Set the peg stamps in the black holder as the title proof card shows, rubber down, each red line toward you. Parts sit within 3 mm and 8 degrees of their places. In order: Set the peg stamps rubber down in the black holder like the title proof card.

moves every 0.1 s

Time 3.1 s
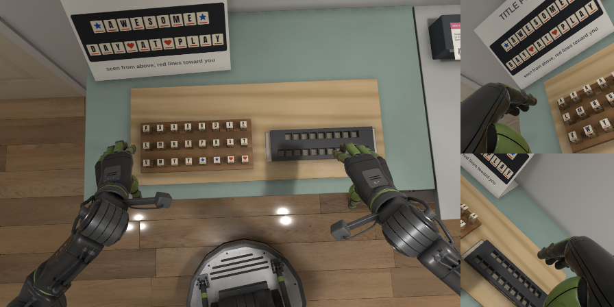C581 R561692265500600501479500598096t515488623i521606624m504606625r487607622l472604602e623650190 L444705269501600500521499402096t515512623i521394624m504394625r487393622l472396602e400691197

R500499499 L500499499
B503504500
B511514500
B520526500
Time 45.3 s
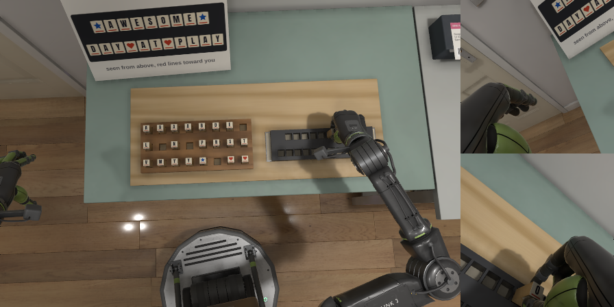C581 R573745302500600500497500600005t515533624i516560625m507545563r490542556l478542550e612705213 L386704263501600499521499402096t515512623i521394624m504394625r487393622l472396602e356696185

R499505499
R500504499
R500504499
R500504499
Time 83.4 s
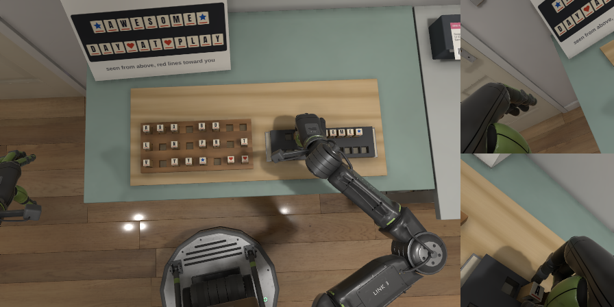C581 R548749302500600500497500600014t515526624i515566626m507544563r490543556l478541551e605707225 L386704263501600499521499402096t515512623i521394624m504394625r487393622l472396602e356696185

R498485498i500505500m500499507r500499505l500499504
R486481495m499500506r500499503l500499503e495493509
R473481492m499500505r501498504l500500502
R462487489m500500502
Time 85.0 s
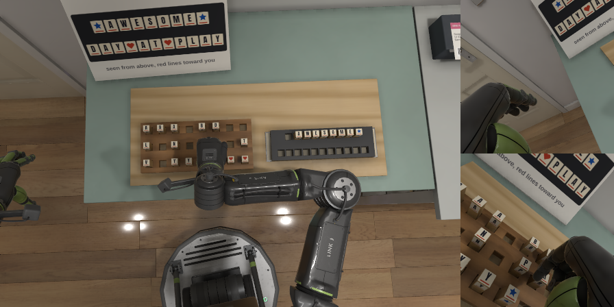C581 R482742284500600500497500600020t515523624i515571626m506544574r490540566l479539560e559707259 L386705263501600499521499402096t515512623i521394624m504394625r487393622l472396602e356696185

R491508496
R498505498
hold
hold
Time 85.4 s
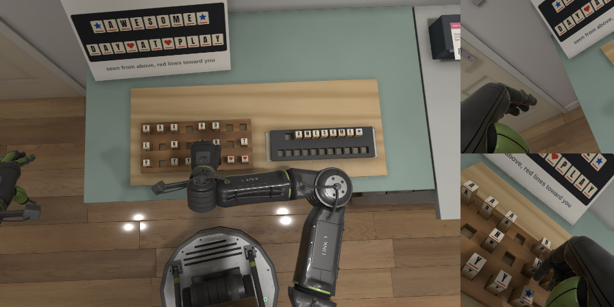C581 R480745283500600500497500600020t515523624i515571626m506544574r490540566l479539560e556709260 L386704263501600499521499402096t515512623i521394624m504394625r487393622l472396602e356696185

hold
R501499500
hold
R502500500
R502500500
Re500496500
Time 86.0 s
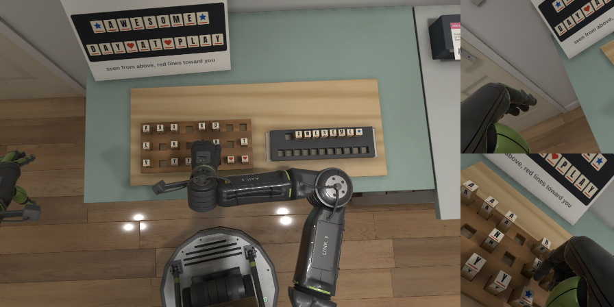C581 R480745283500600500496500600020t515523624i515571626m506544574r490540566l479539560e557709260 L386704263501600499521499402096t515512623i521394624m504394625r487393622l472396602e356696185

hold
hold
R501505499t500505500i500493500
R501511500
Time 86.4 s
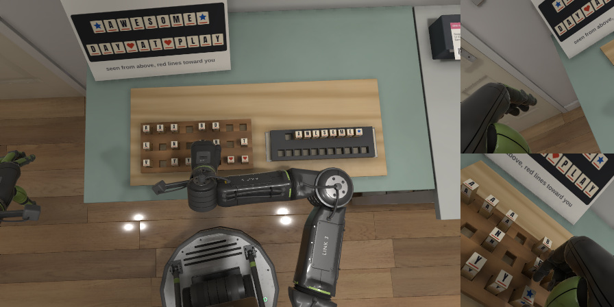C581 R480747283500600500497500600016t515525624i515568626m506544574r490540566l479539560e557708260 L386705263501600499521499402096t515512623i521394624m504394625r487393622l472396602e356696185

R501512500t500505500i500493499
R501509499t500504500i501493499
Rt500504500i501494500
R501501499t500504500i500496500
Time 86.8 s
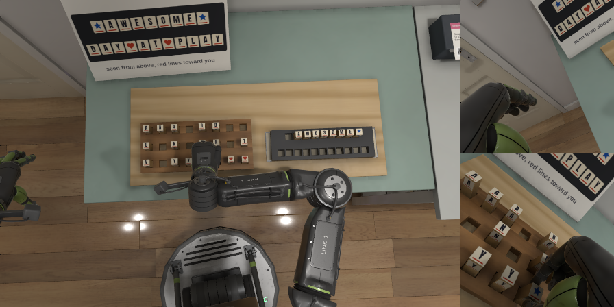C581 R480750283500600500497500600008t515529624i516561626m506544574r490540566l479539560e557711260 L386705263501600499521499402096t515512623i521394624m504394625r487393622l472396602e356696185

Rt500502500i499500500
R501498499t500504499i500495498
R501492499t501509497i502490496m500500497r500500497l500500497
R501482500t501514496i502486495l501500497
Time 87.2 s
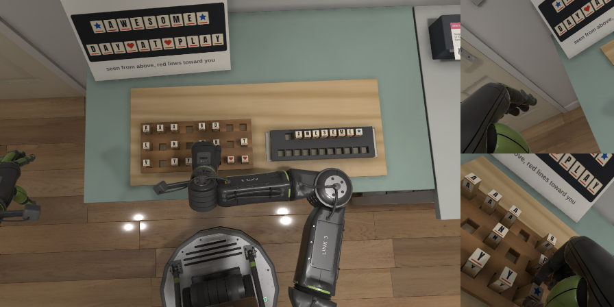C581 R480748283500600500497500600006t515531624i516559625m506544573r490540564l478539558e557710260 L386704263501600499521499402096t515512623i521394624m504394625r487393622l472396602e356696185

R502469500m500500497r500500497
R507460501m500500497r500500497l501501497
R522463505m500500497
R537472510t501513496m500500497r500500497e531485491
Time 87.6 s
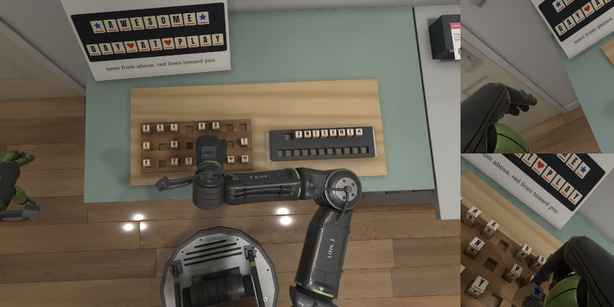C581 R486733285500600500496500600006t515531624i516559625m507544569r490540561l479540555e560704259 L386705263501600499521499402096t515512623i521394624m504394625r487393622l472396602e356696185

R547485513m500500497r500500497l500500498e541493486
R552495515e544499481
R552500515m500500497r500501497l500500498
R552499515
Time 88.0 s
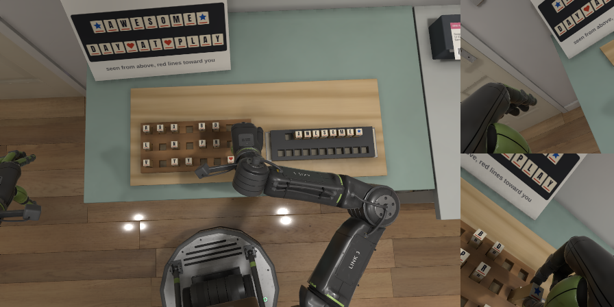C581 R508731292499600500496500600006t515531624i516559625m507544566r490541558l479540553e579702251 L386704263501600499521499402096t515512623i521394624m504394625r487393622l472396602e356696185

R551499514500500499500i502487496m500500497l500501498
R551499514
R551503514m500501498r499501499l500501499
R550508514
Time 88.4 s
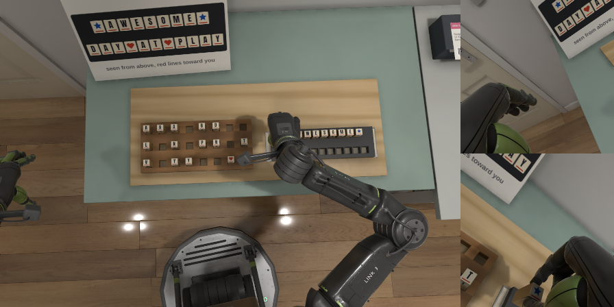C581 R531732298500600500496500600006t515531624i516559625m507545563r490542556l478541551e595704239 L386704263501600499521499402096t515512623i521394624m504394625r487393622l472396602e356696185

R541516511
R531522508
R517521504
R506515501
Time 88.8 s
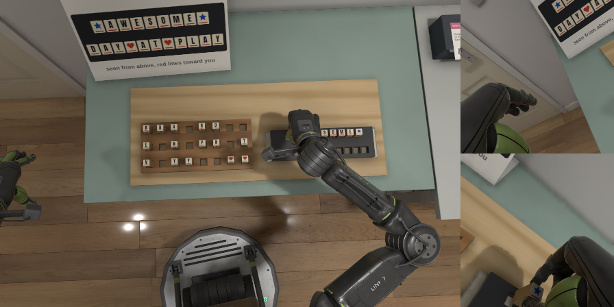C581 R542741302500600500496500600006t515531624i516559625m507545563r490542556l478541551e602706230 L386704263501600499521499402096t515512623i521394624m504394625r487393622l472396602e356696185

R501507499
R500501499
hold
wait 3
R499498498
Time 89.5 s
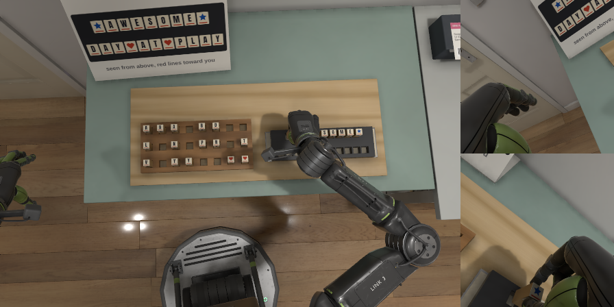C581 R542742302501600500497500600006t515531624i516559625m507545563r490542556l478541551e602707230 L386704263501600499521499402096t515512623i521394624m504394625r487393622l472396602e356696185

hold
hold
R500499499
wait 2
R500501500e502496499
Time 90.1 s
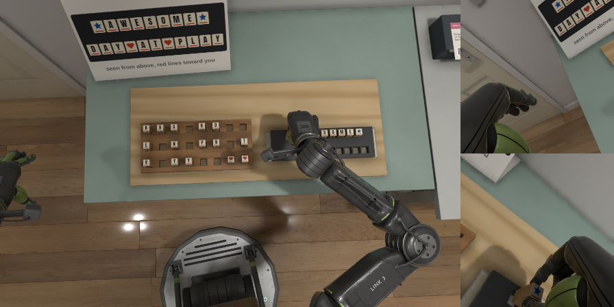C581 R542742301500600500496500600006t515531624i516559625m507545563r490542556l478541551e602707230 L386704263501600499521499402096t515512623i521394624m504394625r487393622l472396602e356696185

R500504500e500497500
R501504500
R500504499
R500505499
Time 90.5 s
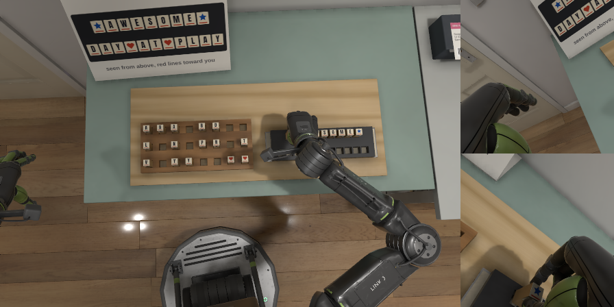C581 R542744302500600500497500600006t515531624i516559625m507545563r490542556l478541551e602707230 L386704263501600499521499402096t515512623i521394624m504394625r487393622l472396602e356696185

R500505499
R501505499
R500504499
R500504499
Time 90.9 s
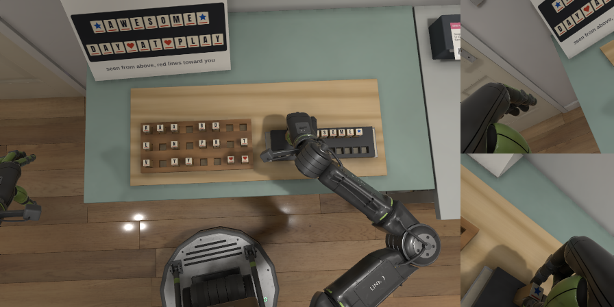C581 R542747302500600500497500600006t515531624i516559625m507545563r490542556l478541551e602707229 L386704263501600499521499402096t515512623i521394624m504394625r487393622l472396602e356696185

R500504499
R500504499
R500504499500500501500
hold
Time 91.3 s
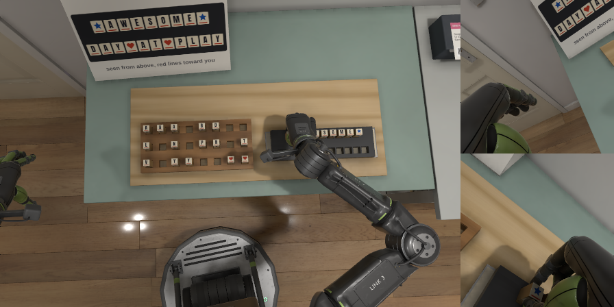C581 R542749302500600500497500600006t515531624i516559625m507545563r490542556l478541551e602708229 L386704263501600499521499402096t515512623i521394624m504394625r487393622l472396602e356696185

hold
hold
Rt501508498i501492498r500501500
R500501499t500501500i500499500r500501500
Rt500498500i500502500r500499500
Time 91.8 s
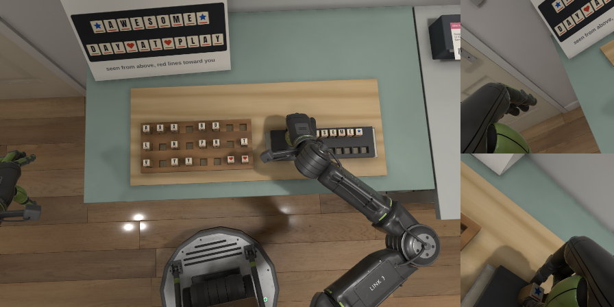C581 R542749302500600500497500600008t515530624i516560626m507545563r490542556l478541551e602708229 L386704263501600499521499402096t515512623i521394624m504394625r487393622l472396602e356696185

Rt500496500i500504500r500499500
R501498499t500492500i499509500m500500502r500499501l500499501
R500495499t500492500i499510500m500501504r500499502l501498503
R500489499t500496500m500499505r500499506l501498505
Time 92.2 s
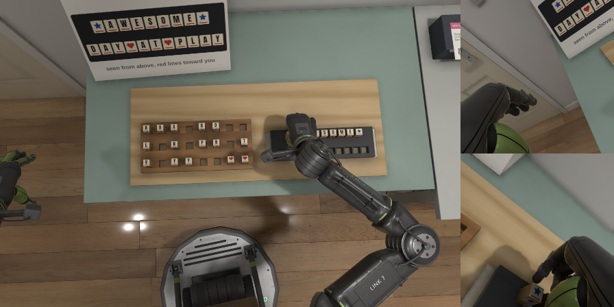C581 R542748302500600500497500600020t514522624i515569626m507546566r490541558l478540553e602708229 L386704263501600499521499402096t515512623i521394624m504394625r487393622l472396602e356696185

R497485498i500503500m500498507r500499505
R485481495
R471481492m499499505r500500502l500500502
R459488489r500500502
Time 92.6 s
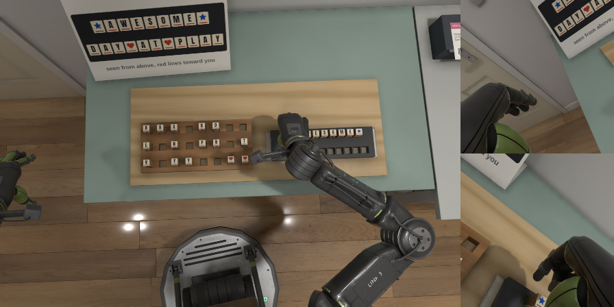C581 R533741299499600500497500600020t514523624i515571626m506543572r490540563l479539557e599707233 L386704263501600499521499402096t515512623i521394624m504394625r487393622l472396602e356696185

R452494487m500500502r500500502l500500502
R450497486r500500502e468500530
R451499485r500500502l500500502e465499529
R451499485e464500527
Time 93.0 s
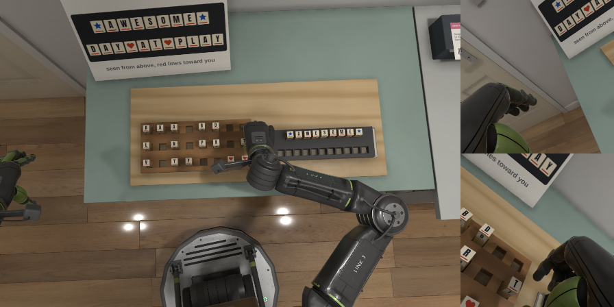C581 R511741294500600500497500600020t514523624i515571626m507543574r490540565l478539559e586707246 L386705263501600499521499402096t515512623i521394624m504394625r487393622l472396602e356696185

R452499486500500500500r500500501e459499526
R451499486
R451500486
R451499486
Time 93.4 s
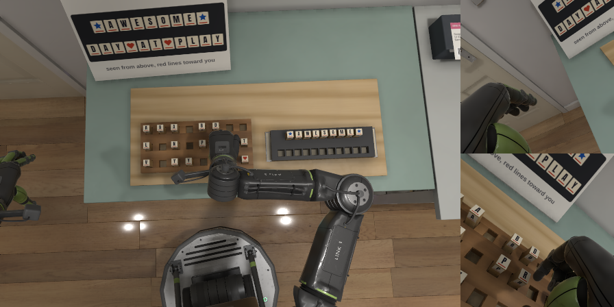C581 R489741288500600500497500600020t514523624i515571626m507543574r490540566l478539559e567707257 L386704263501600499521499402096t515512623i521394624m504394625r487393622l472396602e356696185

R453499486
R458502487e457499510
R466505490e464500506
R479508493e478503503
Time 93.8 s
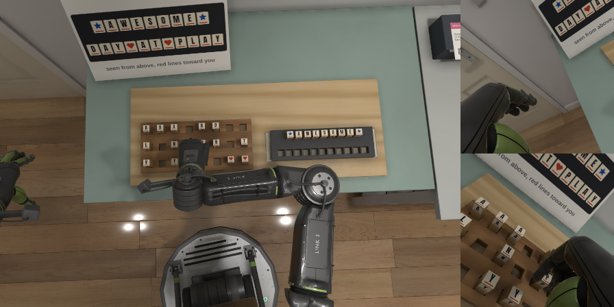C581 R471743283500600500497500600020t514523624i515571626m507543574r490540566l478539559e549707261 L386705263501600499521499402096t515512623i521394624m504394625r487393622l472396602e356695184

R490509495
R497504498
hold
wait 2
R501499500
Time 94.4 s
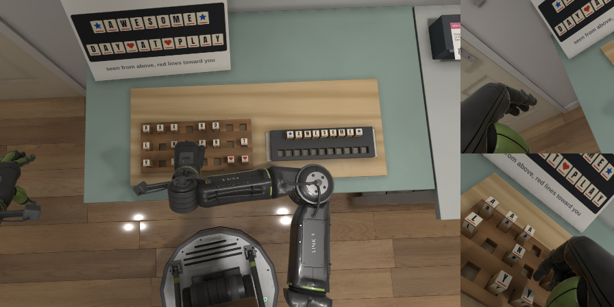C581 R469745283500600500497500600020t514523624i515571626m507543574r490540566l478539559e546709262 L386704263501600499521499402096t515512623i521394624m504394625r487393622l472396602e356696185

R501500500t501505500i500494500
R501505500
R501511499i500494500
R501512499t500504500i500494500
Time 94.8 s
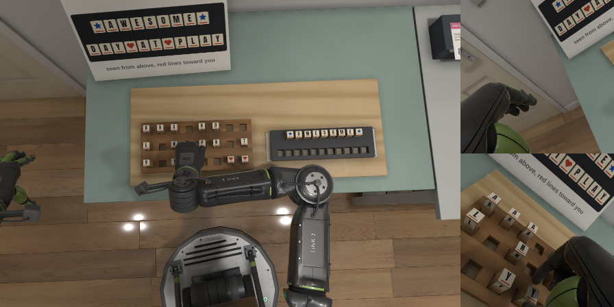C581 R469748283500600500497500600012t515527624i515565626m507543574r490540566l478539559e546710261 L386704263501600499521499402096t515512623i521394624m504394625r487393622l472396602e356696185

R501510499t500504500i501494500
R501505499t500504500i501494500
Rt500504500i501493500
Rt500502500i500496499
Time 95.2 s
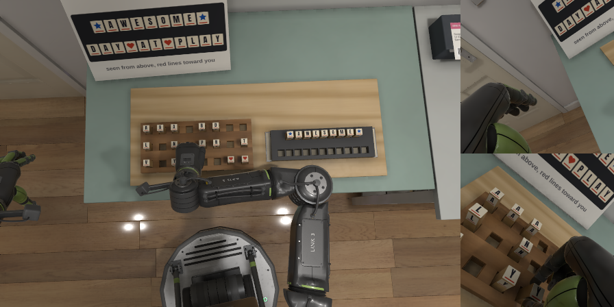C581 R469750283500600500497500600007t515530625i516560627m507543574r490540566l478539559e546712261 L386704263501600499521499402096t515512623i521394624m504394625r487393622l472396602e356696185

R501498500t500507498i501491497m500500499r500500499l501500499
R501491500t501513496i502487495m500500497r500500497l501500497
R501482500t501515495i502486495
R503468499t502516495i503485495m500500497r500500497
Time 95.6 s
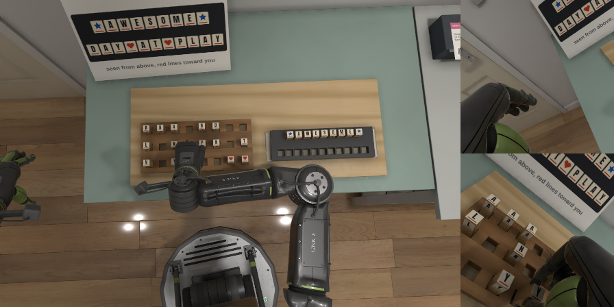C581 R470745283500600500497500600005t515531624i516559626m507543571r490540563l479539557e546710261 L386705263501600499521499402096t515512623i521394624m504394625r487393622l472396602e356696185

R509459499m500500497r500500497l501501497e505469502
R525463501m500500497e522467498
R541474503m500500497r500500497e537481493
R551486504500500500500i501484494m500500497r500501497l500500498e547492488
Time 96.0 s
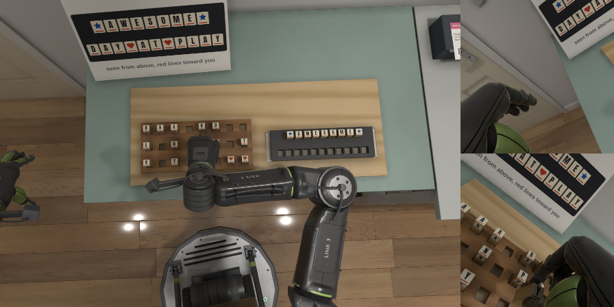C581 R482731284500600500497500600005t515531624i517559626m507544567r490540560l479540554e556699260 L386705263501600499521499402096t515512623i521394624m504394625r487393622l472396602e356695184

R554497503 Le501502502
R554498503m500500497r500501498l500500498
R554498503
R555501503m500501498r499501498l500501499
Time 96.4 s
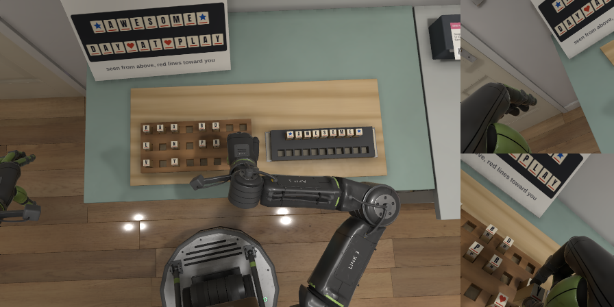C581 R506731285500600500497500600005t515531624i516559626m507544564r490541558l479540552e578700251 L386704263501600499521499402096t515512623i521394624m504394625r487393622l472396602e356696185

R555499503
R555499503
R555499503m500501499r500502499l500501499
R555499504
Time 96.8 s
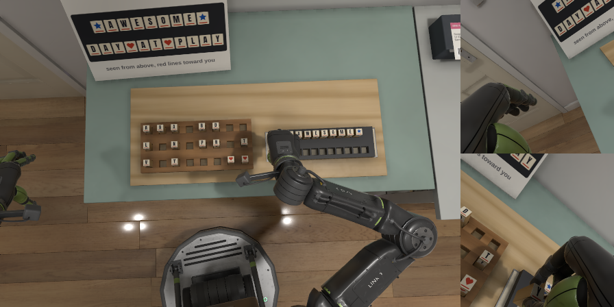C581 R531731287500600500497500600006t515531624i516559626m507545563r490543556l478541551e598702235 L386704263501600499521499402096t515512623i521394624m504394625r487393622l472396602e356696185

R554499504
R554499503
R554499503
R554499503
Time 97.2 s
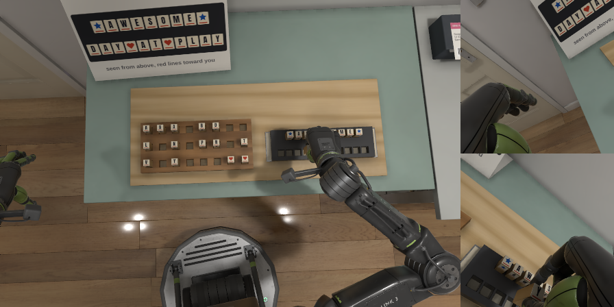C581 R555731289500600500496500600006t515531624i516559626m507545563r490543556l478542551e610702217 L386704263501600499521499402096t515512623i521394624m504394625r487393622l472396602e356696185

R554499503
R554499503
R554500503
R553503503
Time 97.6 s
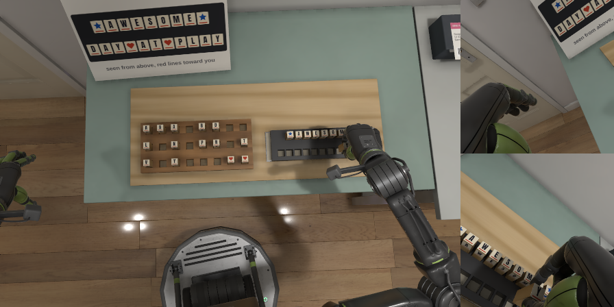C581 R579731290500600501496499600006t515531624i516559626m507545563r490543556l478542551e615701202 L386704263501600499521499402096t515512623i521394624m504394625r487393622l472396602e356696185

R552506503500500500500
R545514503
R534520502
R520520501
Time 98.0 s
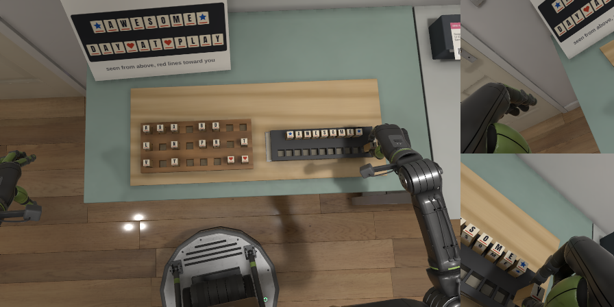C581 R597738291500600500497500600006t515531624i516559626m507545563r490543556l478542551e617700195 L386704263501600499521499402096t515512623i521394624m504394625r487393622l472396602e356696185

R507515500
R501508499
hold
hold
R499499500
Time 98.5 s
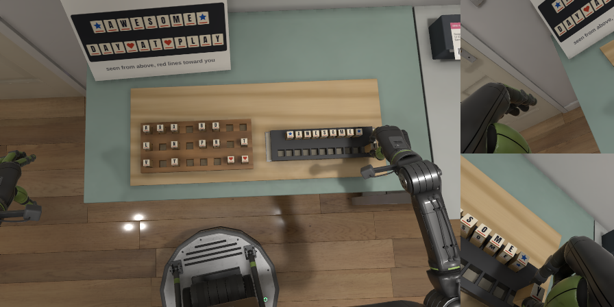C581 R598742291500600501497499600006t515531624i516559626m507545563r490543556l478542551e617699194 L386704263501600499521499402096t515512623i521394624m504394625r487393622l472396602e356696185

hold
R498501500
R498503500
R498505499
R498505499
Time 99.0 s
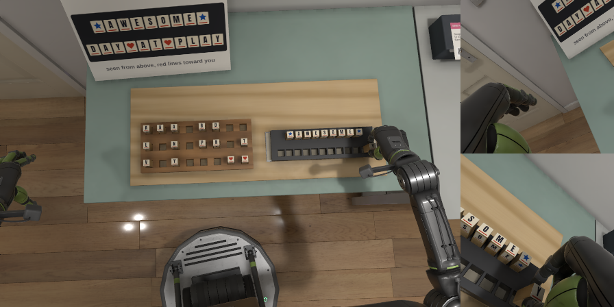C581 R597743292500600501497499600006t515531624i516559626m507545563r490543556l478542551e617699194 L386704263501600499521499402096t515512623i521394624m504394625r487393622l472396602e356696185

R499504499
R500504500
R500505500
R500505500
